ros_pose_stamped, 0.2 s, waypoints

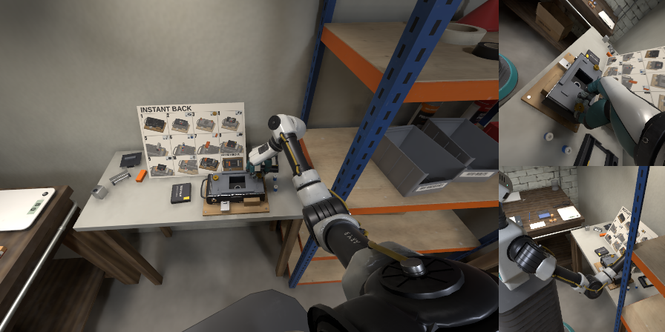R 527 -304 939, 0 -1 -100, 32 95 -1, 13, tips 14 32 124, 24 60 126, 6 61 125, -10 40 60, -21 40 54. Base. Head -26 46. Camera 67 -40 1537, 63 -30 -72, -44 -90 0
pose: {position: {x: 0.5272, y: -0.3043, z: 0.9392}, orientation: {x: 0.160, y: 0.987, z: -0.004, w: 0.002}}
gripper: {position: 0.0132}
thumb: {thumb_x: 0.0138, thumb_y: 0.0325, thumb_z: 0.1237}
index: {index_x: 0.0242, index_y: 0.0601, index_z: 0.1255}
middle: {middle_x: 0.0057, middle_y: 0.0613, middle_z: 0.1246}
ring: {ring_x: -0.0096, ring_y: 0.0397, ring_z: 0.0599}
little: {little_x: -0.0210, little_y: 0.0398, little_z: 0.0544}
base: {forward: 0.0000, left: 0.0000, turn_left: 0.000}
head: {pan: -0.450, tilt: 0.798}

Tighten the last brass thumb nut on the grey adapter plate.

pose: {position: {x: 0.5262, y: -0.3046, z: 0.9393}, orientation: {x: 0.394, y: 0.919, z: 0.001, w: 0.001}}
gripper: {position: 0.0005}
thumb: {thumb_x: 0.0176, thumb_y: 0.0471, thumb_z: 0.1197}
index: {index_x: 0.0221, index_y: 0.0515, index_z: 0.1227}
middle: {middle_x: 0.0054, middle_y: 0.0546, middle_z: 0.1220}
ring: {ring_x: -0.0096, ring_y: 0.0407, ring_z: 0.0569}
little: {little_x: -0.0207, little_y: 0.0401, little_z: 0.0530}
